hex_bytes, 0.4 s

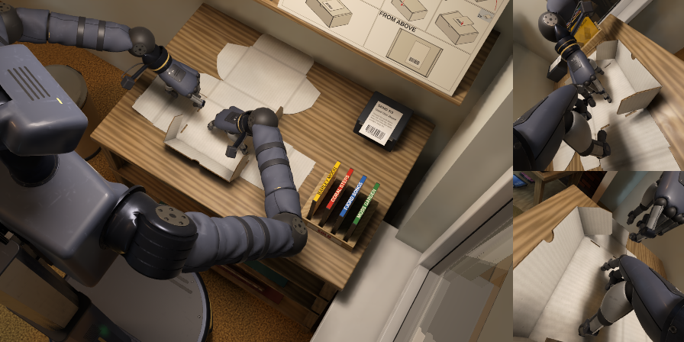R -38 1436 747, 0 100 1, -79 -1 61, 75, tips 14 -16 121, 15 105 124, 6 43 74, -10 40 66, -21 39 59. L -147 1366 822, 7 100 5, -89 3 46, 30, tips 15 -16 107, 16 -78 107, 6 -44 74, -10 -40 64, -21 -39 58. Base. Camera 2228, 3 91 41, 100 -3 0

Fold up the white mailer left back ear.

8008008008008008005FE8078138078008008008008008008008008008008008004D396E97C9478BC7F8AFC80780B7EE8008008008008008008018058117FD7FE816800800800
